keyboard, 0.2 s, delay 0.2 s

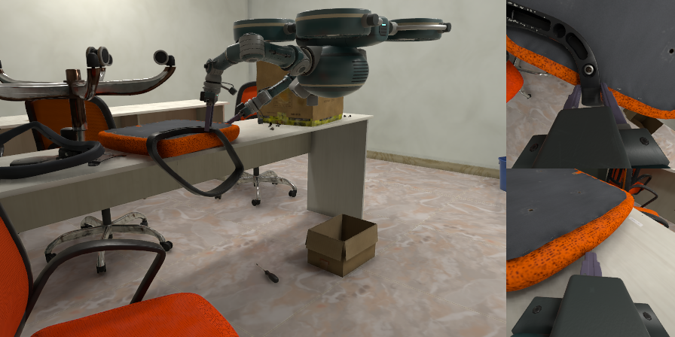R -139 276 1855, -83 56 -7, -9 -1 100, 0. L -179 233 1545, -15 99 1, 8 0 100, 37. Camera 1075, 0 25 97, 100 1 0

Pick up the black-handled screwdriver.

R> a4 s3 j1 L> a3 s1 x37
